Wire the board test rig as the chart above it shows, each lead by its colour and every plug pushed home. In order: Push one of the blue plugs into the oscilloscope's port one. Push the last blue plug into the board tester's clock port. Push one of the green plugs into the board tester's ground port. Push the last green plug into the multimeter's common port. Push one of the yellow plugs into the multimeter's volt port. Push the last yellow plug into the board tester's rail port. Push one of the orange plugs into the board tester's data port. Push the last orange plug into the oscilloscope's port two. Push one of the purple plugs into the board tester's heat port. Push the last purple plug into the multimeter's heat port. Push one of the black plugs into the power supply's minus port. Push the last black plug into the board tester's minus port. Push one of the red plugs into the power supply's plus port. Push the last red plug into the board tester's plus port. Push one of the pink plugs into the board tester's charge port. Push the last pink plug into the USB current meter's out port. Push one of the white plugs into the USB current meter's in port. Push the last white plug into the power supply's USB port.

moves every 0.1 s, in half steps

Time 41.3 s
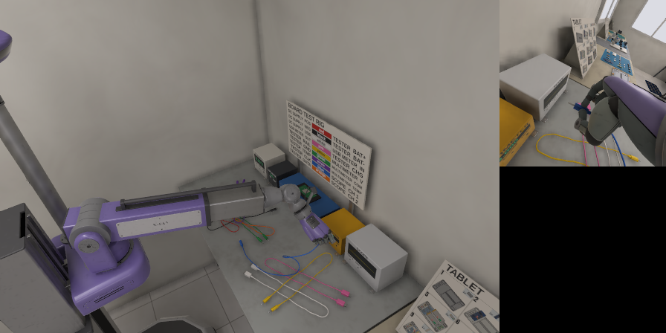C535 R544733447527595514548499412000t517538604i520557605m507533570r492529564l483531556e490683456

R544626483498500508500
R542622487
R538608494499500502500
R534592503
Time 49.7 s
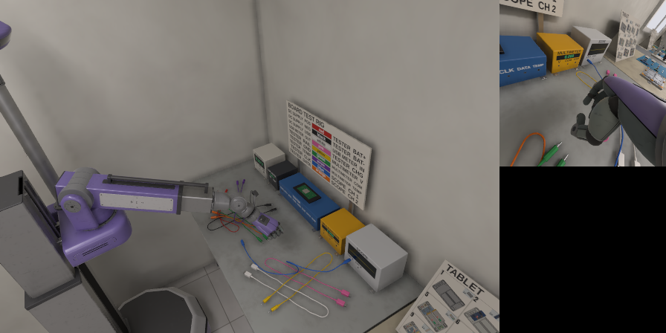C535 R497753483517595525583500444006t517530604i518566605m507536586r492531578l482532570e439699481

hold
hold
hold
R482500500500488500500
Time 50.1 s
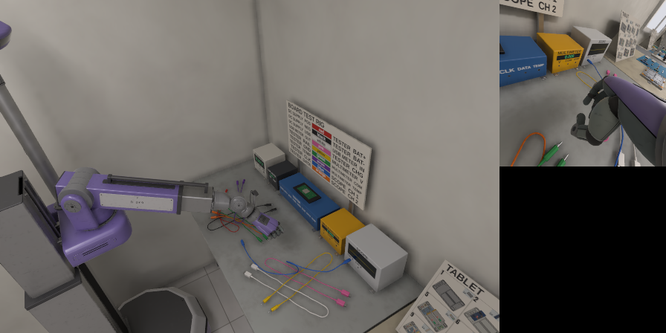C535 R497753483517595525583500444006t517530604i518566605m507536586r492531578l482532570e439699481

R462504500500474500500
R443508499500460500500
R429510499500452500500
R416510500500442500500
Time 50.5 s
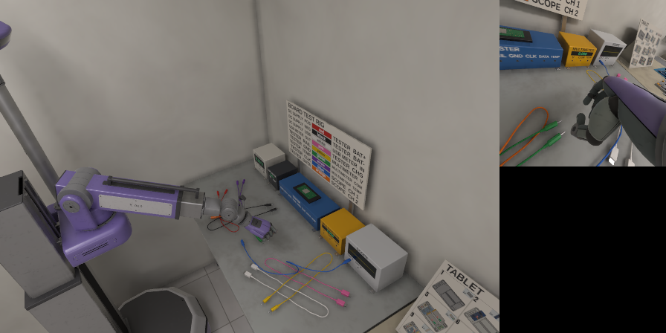C535 R485755483509595528595500468006t517530604i518566605m507536586r492531578l482532570e431700475

R406510502500436500500
R406512502500432500500
R412514502500432500500
R428524503500444500500
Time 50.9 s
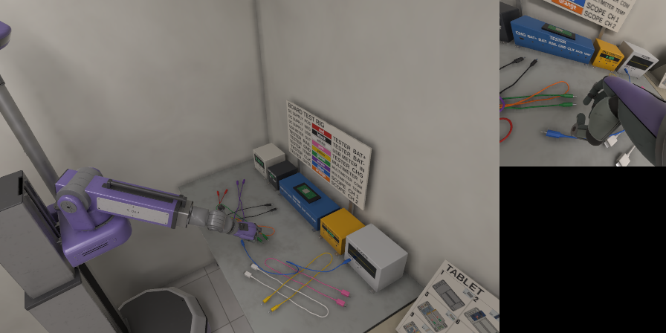C535 R467757484497596529599499512006t517530604i518566605m507536586r492531578l482532570e419701465

R441538503502458501500
R464546501501476503500
R482546500
R494530499
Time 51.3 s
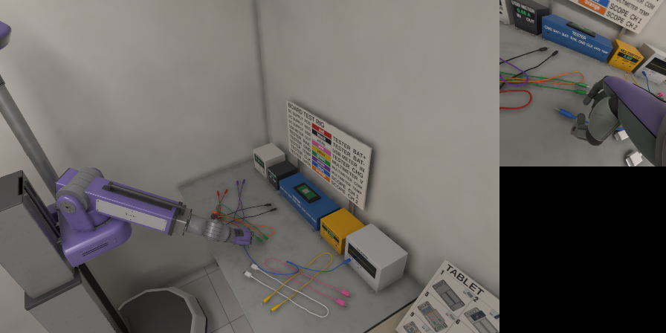C535 R461766484492596528597500526006t517530604i518566605m507536586r492531578l482532570e416707462

hold
hold
hold
R497510510500498500500
R495520520500496500500
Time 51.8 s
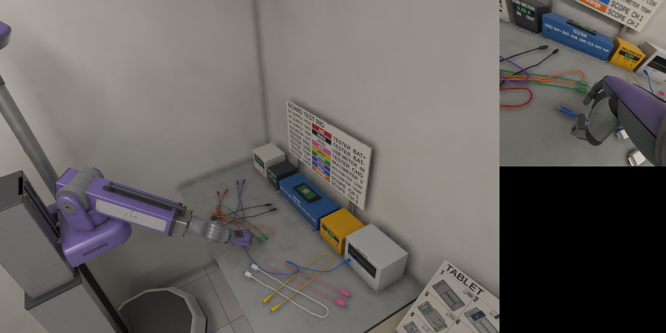C535 R460767484492596528596500526006t517530604i518566605m507536586r492531578l482532570e416709462

R494530526500494500500
R495530524
R497530516500496500500
R497526507
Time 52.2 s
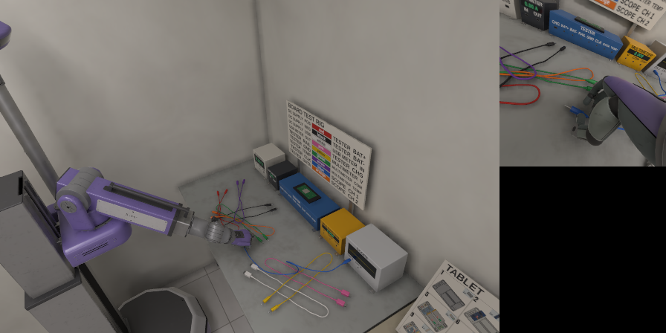C535 R459773489491596528596500529006t517530604i518566605m507536586r492531578l482532570e416714465

R500522500
R500516500
hold
hold
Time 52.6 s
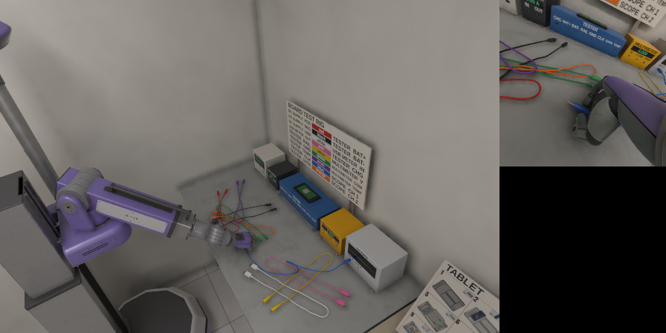C535 R459777489491596528595500530006t517530604i518566605m507536586r492531578l482532570e417717465

R498500499
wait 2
Rt500503500i500497500
R500498500t500505500i501495499
hold
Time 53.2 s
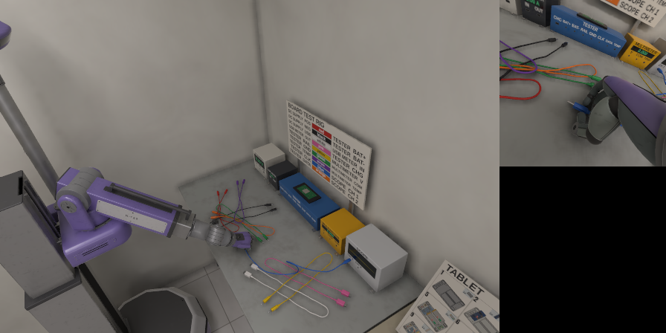C535 R459777489491596528595500530001t517533604i518562604m507536586r492531578l482532570e417717465

Ri501495499
Rt500502500i500496499
Ri500496499
Rt500501499
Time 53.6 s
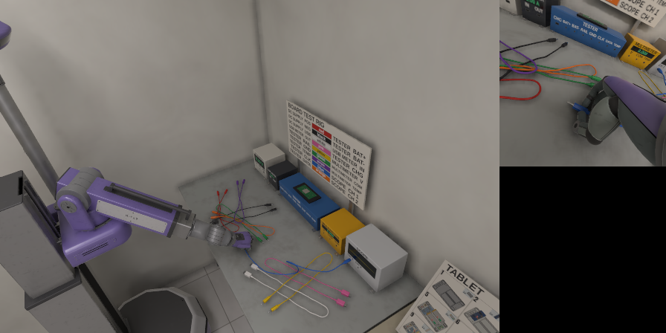C535 R459776489491596528595500530000t517535604i519558604m507536586r492531578l482532570e417717465

Rt501509494i502491494m500499497r500499497l501499498
Rt502517489i503485489m500498496r500499496l501499496
Rt503519488i504484488m500498496r500499496l502499496
Rt503520487i504483488m500498496r500499496l502499496
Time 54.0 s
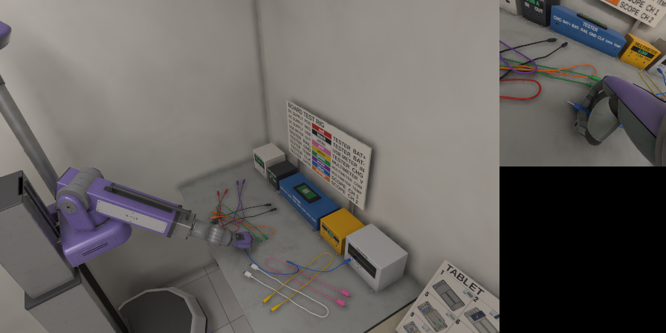C535 R459777489491596528595500530000t518536604i520556602m507534582r492530575l483531566e417717465

Rt502521486m500498496r500499496l501500496
Rm500499496r500499496l501499496
Rt502521485i504483487m500499496r500499496l501499496
Rm500499496r500499496l501500496
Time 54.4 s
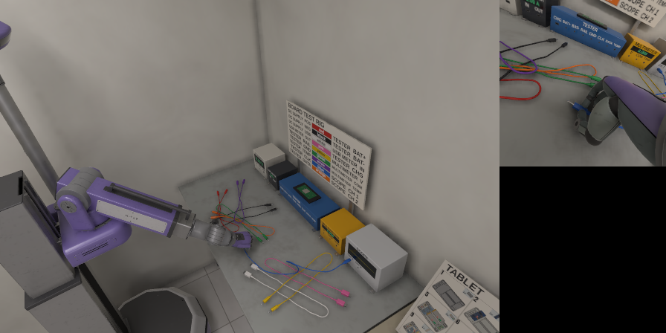C535 R459776489491596528595500530000t518537604i519556603m507533578r492529570l484530561e417717465

R500502500m500499496r500499496
Rm500499496r500499496
Rm500499496r500500496l500500498
hold
Rt502520484m500500497
hold
R502488501m500501498r500501497
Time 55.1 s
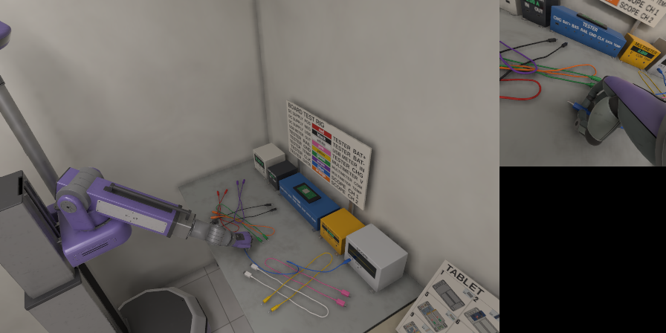C535 R459776489491596528595500530000t518537604i519556603m507532571r492528566l484531557e417717465

R502466501
R506434501
R512408499
R530412508500516500500
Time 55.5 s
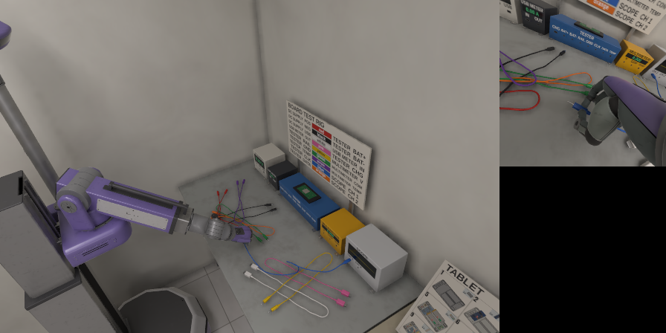C535 R461766489491596528595500530000t518538604i519556603m507532570r492529564l483531556e417708465

R557438525500542500500
R580470541500562500500
R592488548498570499500
R596498550499572497500
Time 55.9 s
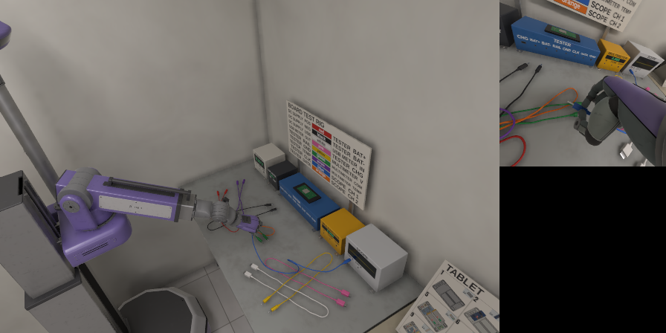C535 R474758495499596528600502496000t518538604i519556603m507533570r492529564l483531556e423701477

R602500551499574497500
R606502551499576497500
R610502553496576498500
R615500553496578498500
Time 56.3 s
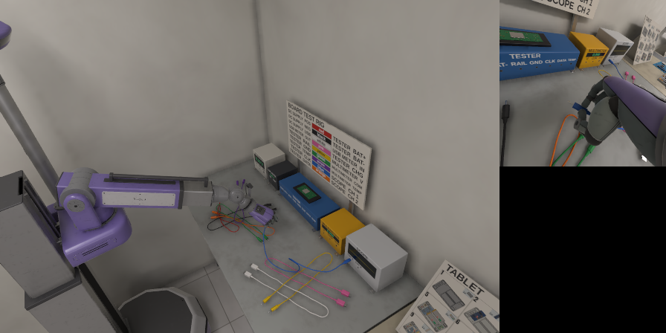C535 R495758505513596525586502449000t518538604i519556603m507533570r492529564l483531556e439703498

R615500553496578498500
R606508551496572498500
R588528544496554498500
R565548531498534499500
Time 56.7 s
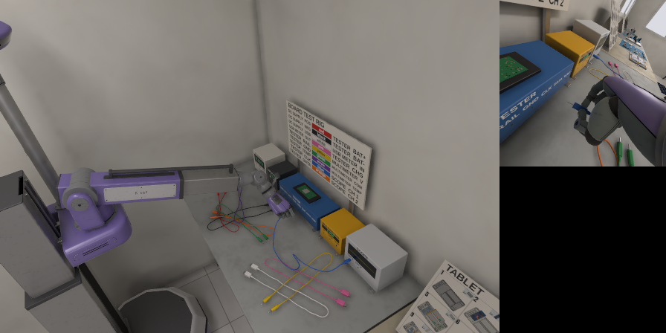C535 R515760514523596515554500416000t518538604i519556603m507533570r492529564l483531556e463706520

R541552520
R523542511
R511522505
R502508501t502520483i504482488
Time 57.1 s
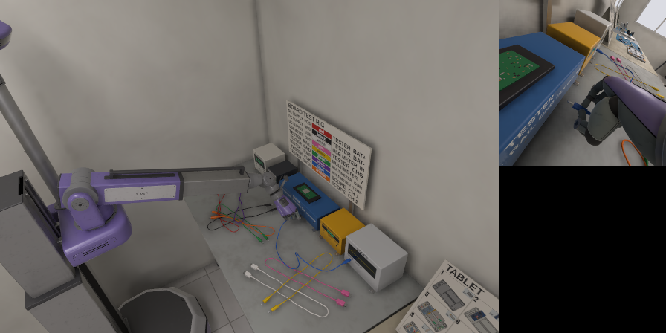C535 R521769517524596513549500413000t518538604i519556603m507533570r492529564l483531556e471713525

hold
hold
hold
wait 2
R499496497
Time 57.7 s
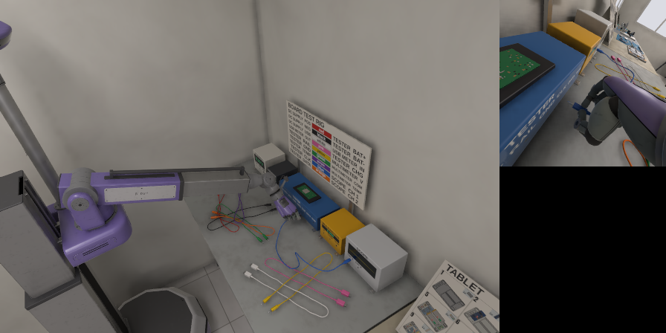C535 R521769517524596513549500413000t518538605i519556604m507533570r492529564l483531556e470714525

hold
hold
hold
R505500503501504498500
R513500506503508495500
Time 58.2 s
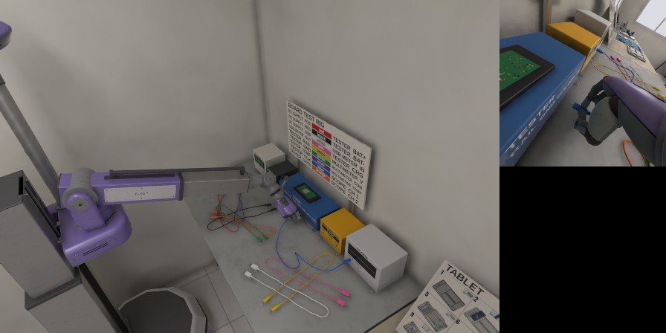C535 R522769517524596513547500412000t518538605i519556604m507533570r492529564l483531556e471714525

R517500510
R518498509
R514498507
R511498505t502521481
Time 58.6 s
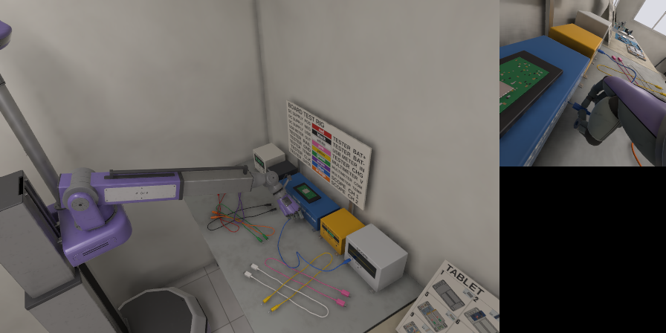C535 R526769519526596513546500411000t518538605i519556604m507533570r492529564l483531556e474714527

hold
hold
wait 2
R502498501500502500500
R507498503500504500500
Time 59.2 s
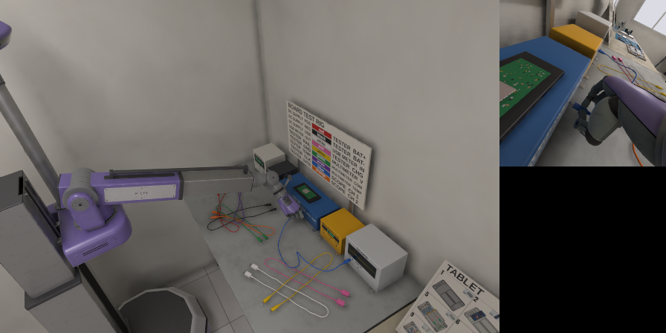C535 R526769519526596513545500411000t518538605i519556604m507533570r492529564l483531556e475715527

R511498505500506500500
R513498506500506500500
R513498506500506500500
R514498507500508500500
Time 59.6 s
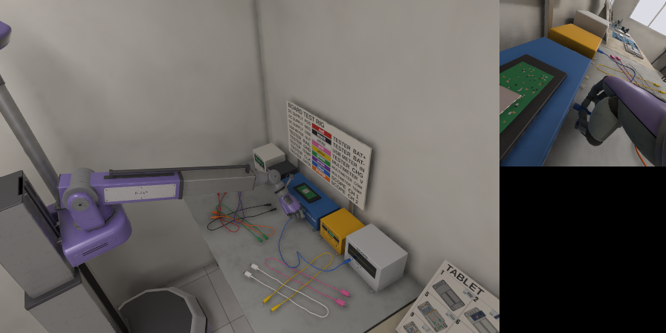C535 R527769520527596512541500409000t516538605i519557604m507533570r492529564l483531556e477715529

R516498508500508500500
R518498509500506500500
R516500508500504500500
hold
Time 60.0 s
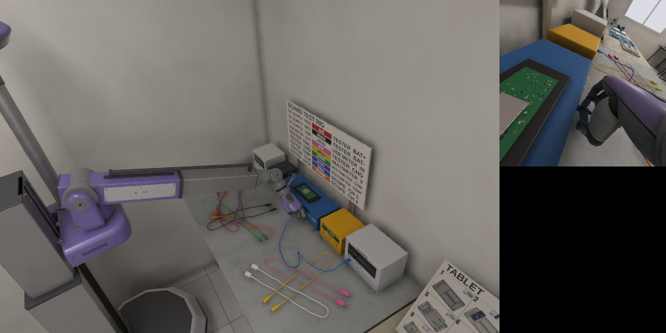C535 R529769521527596510537499407000t514538604i519557605m507533570r492529564l483531556e480715531

hold
R507500503500500500500t505517488i503485490
R504500500t502506496i501495497r500500499
R501500498t500499500i500501500r500499500
R498500499r499500500
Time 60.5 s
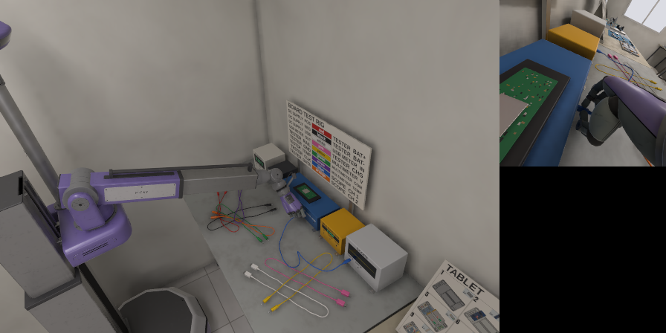C535 R529768521528596510537499407000t514538604i519558605m507533570r493528565l483530556e479715531

R498500499t500499500r500500499
Rt500499500i500501501r500501500
Rt500496500i499503501
Rt501492501i499507501m500500504r500500503l500500502
R498500499t502492501i498509501m500501510r499501507l499500508
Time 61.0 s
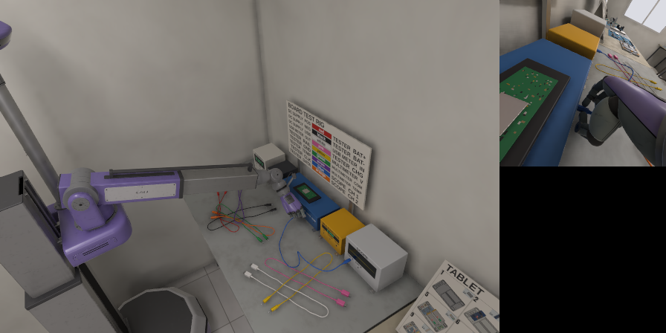C535 R529769521527596510537499407000t514533605i518562606m507532570r493529566l483530557e479715531

Rt502496500i499505500m500501507r499501506l499500507
R497494496t502500499i500501499m499503509l499502510
R495476496i500498499r500501503
R489456495500502500500m500503505r500501503
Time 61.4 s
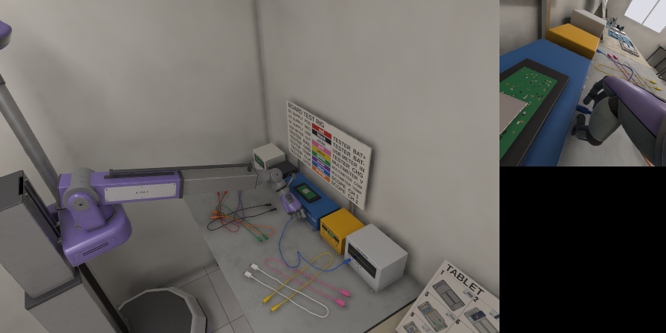C535 R529768521527596510537499407006t517530604i518567605m506535581r492530573l482531567e479714531

R470444488502512501500m500501503r500501503l501501504
R448448479505526503500m500501503r499501503l501501502
R424464468508546502500l500501502
R404484461511562501500m500501502
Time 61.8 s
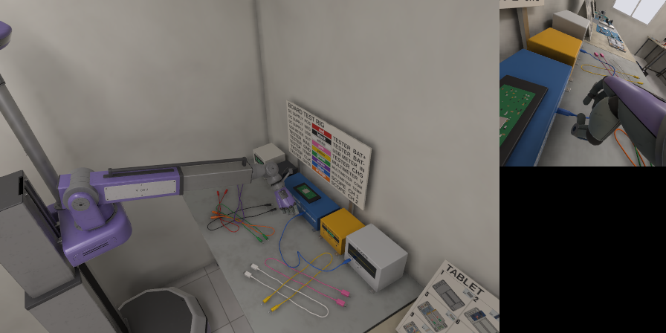C535 R520758517528596509522503402006t517530604i518566605m506536585r491532577l482532570e474704530

R393496455513570502500m500500502r500500501
R391500454513572502500
R391500454513572500500
R390500456512572499500
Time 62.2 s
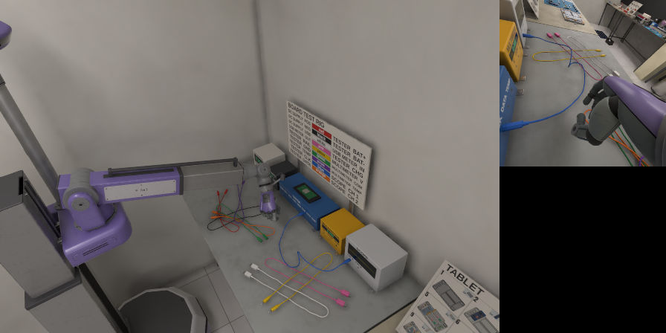C535 R500758509532595503476511404006t517530604i518566605m506536586r491532578l481533570e464702526

R390500456512572497500
R395502456511570496500
R410512461508560497500
R430526471505546498500
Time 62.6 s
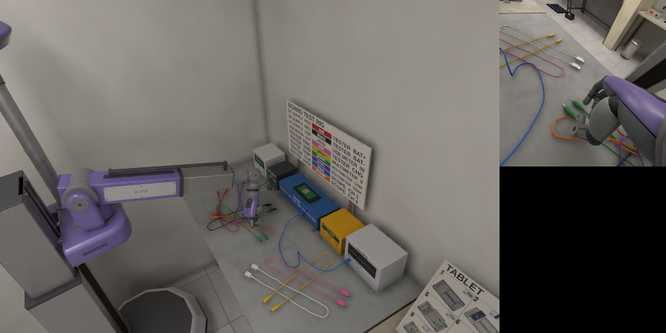C535 R480759500535594495437520425006t517530604i518566605m506536586r491532578l481533570e455701518

R459538483503528499500
R482542491
R495530497
R498512499
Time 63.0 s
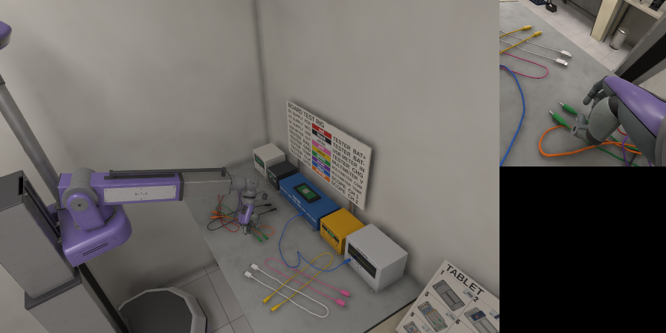C535 R475766498535593492429521433006t517530604i518566605m506536586r491532578l481533570e452707515

hold
hold
R504510491
R510520483502498501500
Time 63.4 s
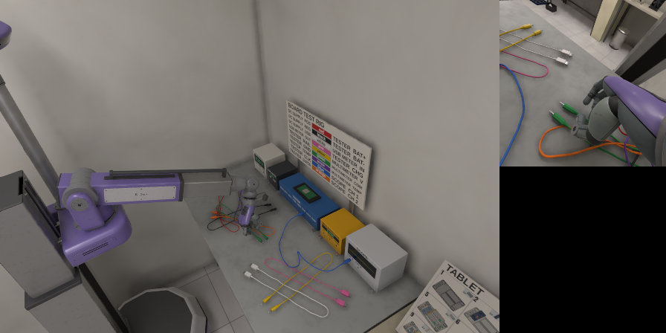C535 R475767497535593492429521433006t517530604i518566605m506536586r491532578l481533570e453707515

R515530478
R514530480500498500500
R509528486500498500500
R503526493
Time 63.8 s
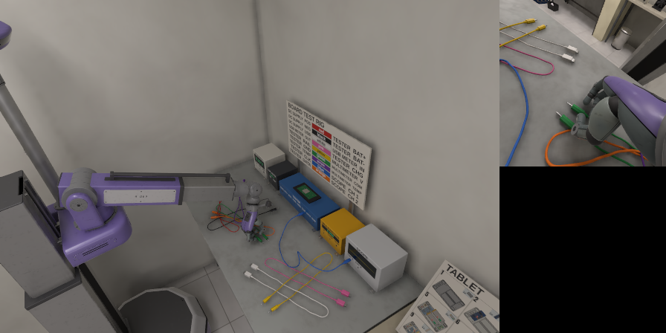C535 R478773494534594493429521432006t517530604i518566605m506536586r491532578l481533570e455712512

R501522498
R501516498
R499508497
R498502499
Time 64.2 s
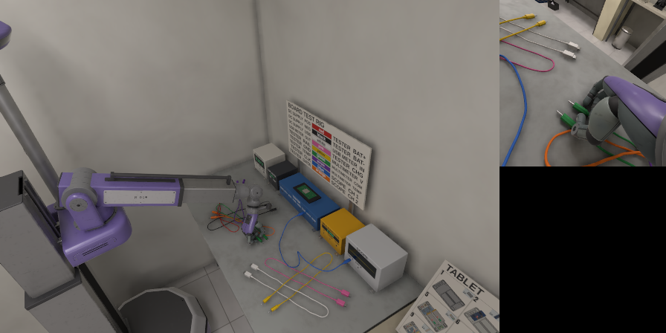C535 R478776494534594493430521432005t517530604i518564604m506536586r491532578l481533570e456715512

hold
R500500500
Ri500502501
Rt500503500i500498501
R500498500t500505500i500496500
hold
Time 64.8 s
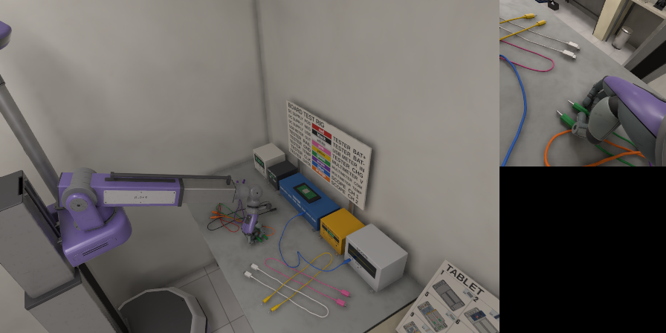C535 R478776494534594493430521432001t517533604i518562604m506536586r491532578l481533570e456716512

Ri501495500
Rt501502500i501495499
Ri501495499
Rt501501498i501497498r500499499
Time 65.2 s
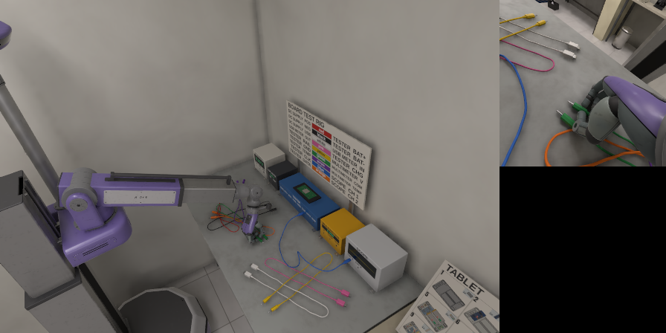C535 R478776494534594493430521432000t518535605i519557604m506536586r491532578l481533570e456715512

Rt501510493i502490493m500499497r500499496l501499497
Rt502518488i503485488m500498496l502499496
Rt502519488i503484488m500498496r500499496
Rt502521486i503482487m500498496r500499496l502500496
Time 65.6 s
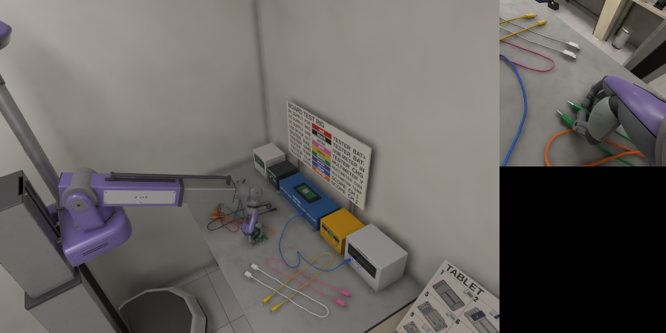C535 R478776494534594493430521432000t518536605i520556603m506534583r491531575l482532566e456715512

Rt502518488i503485490m500498496r500499496l502500496
Rt501513491i502489494m500499496r500499496
R498496499t500511492i501492495m500499496r500499496l501499496
R498478499m500499496r500499496l500499496
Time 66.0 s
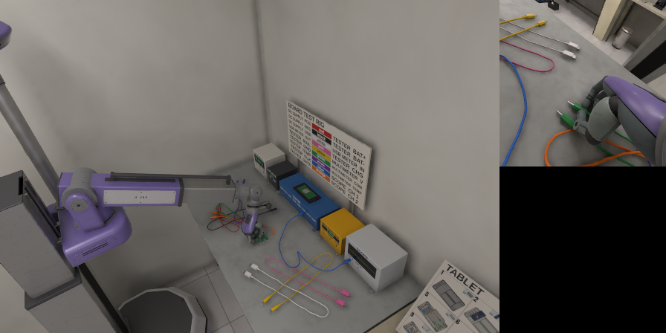C535 R478776494534594493430521432000t518536605i519556604m507533578r492529570l483531561e456715512

R500452500m500499496r500499496
R499424502500498500500m500499496r500499496l500500497
R494406508498494499500m500499496r500500496
R483388527496484503500t501511492i502490494m500500497r500500496
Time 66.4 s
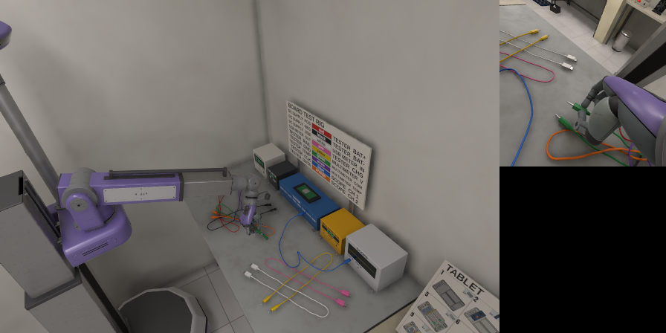C535 R477761495535594493431520430000t518537605i519556604m507531573r492528566l483531557e454704512

R470380550493474505500t501514490i502488492m500500497
R458374569489462504500t502516489i503487491m500501498r500500497
R451374579488456501500t502517487i502485489m500501498
R449374584488454497500t502519485i502483487
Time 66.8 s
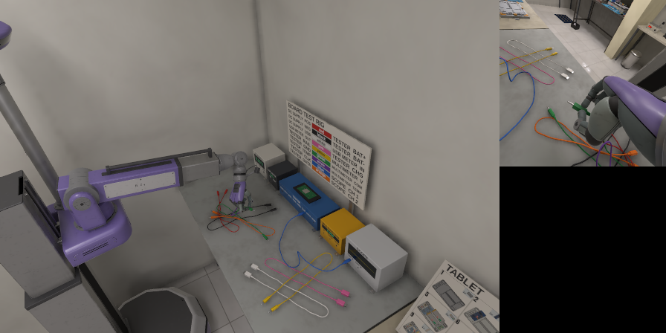C535 R469736509534594496451514414000t518537605i519556604m507532570r492528564l483531557e443685524

R448376586489454495500t503521483i504482486
R448374586489454490500
R450374582490456489500
R455368571492458485500
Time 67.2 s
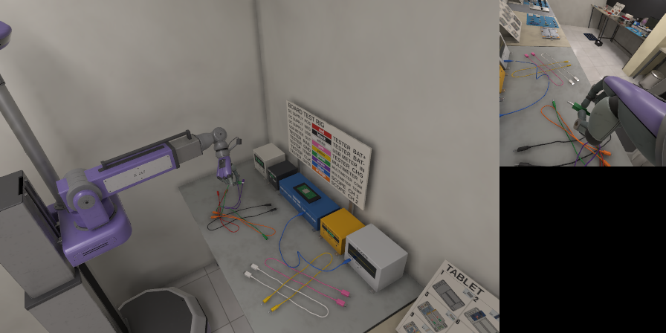C535 R460712525540592500479510403000t518537605i520556604m507533570r492528564l483531557e424667537

R460362561497460483500
R465354550501462480500
R470352543501464479500
R472348540502464477500
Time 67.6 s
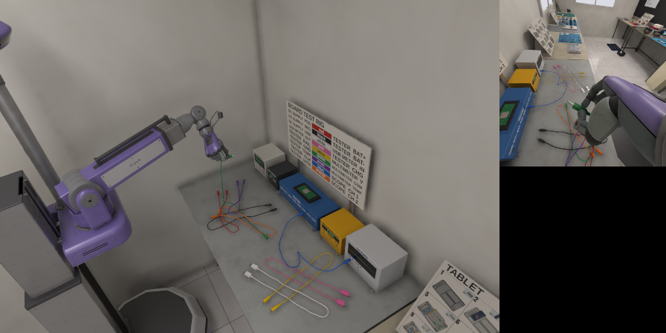C535 R453684536550586511505510401000t518537605i520556604m507533570r492528564l483531557e407647541

R473348538504464478500
R476348535504466478500
R481348531503468475500
R488344521502472472500
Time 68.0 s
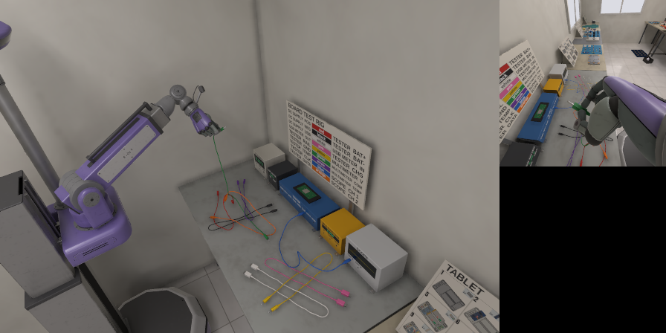C535 R449654543558578525528510405000t518537605i520556604m507533570r492528564l483531557e395627540

R496342509504476473500
R501340503503478475500
R504340500501478474500t503521482i504482487
R504342500502480472500
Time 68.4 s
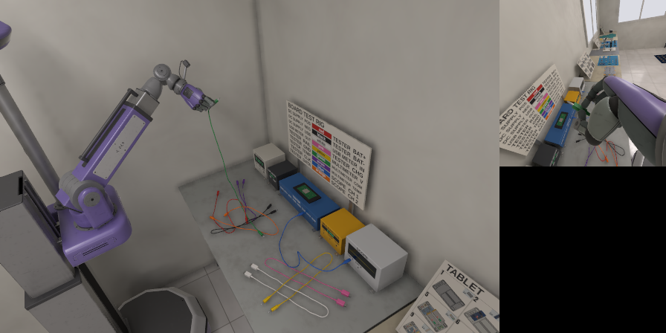C535 R449624544565567535543506410000t518537605i519556604m507533570r492528564l483531557e389607536

R505342498503482470500
R504350497502484472500
R504360497501484474500
R503382499500486478500
